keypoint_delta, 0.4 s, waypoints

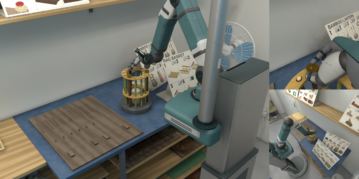R -35 670 1495, -73 67 16, 19 -3 98, 10, tips 12 32 123, 16 68 126, 7 45 62. Base. Camera 1764, -1 48 88, 100 2 0

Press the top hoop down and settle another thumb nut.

R500501500499500491503499512t502490500i500504499m500498508 B500500500
